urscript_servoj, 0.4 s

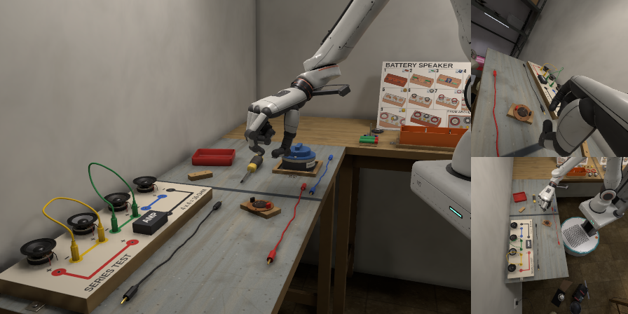R joints 45 18 124 -87 -65 67, 524 -177 909, 24 19 -95, 84 46 31, 11, tips 24 43 155, 25 90 157, 9 62 105, -14 58 94, -31 55 84. Torso joints 504. Base. Camera 641 865 1232, -4 -96 -29, -100 4 -2
servoj([0.7926, 0.3165, 2.1720, -1.5119, -1.1299, 1.1688])
rq_move(234)
set_thumb([0.024, 0.043, 0.155])
set_index([0.025, 0.090, 0.157])
set_middle([0.009, 0.062, 0.105])
set_ring([-0.014, 0.058, 0.094])
set_little([-0.031, 0.055, 0.084])
set_torso([0.504])
set_base([0.000, 0.000, 0.0000])

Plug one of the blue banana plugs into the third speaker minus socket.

servoj([0.9538, 0.3904, 2.1377, -1.6601, -1.2091, 1.4606])
rq_move(233)
set_index([0.024, 0.090, 0.157])
set_ring([-0.014, 0.058, 0.093])
set_little([-0.030, 0.055, 0.084])
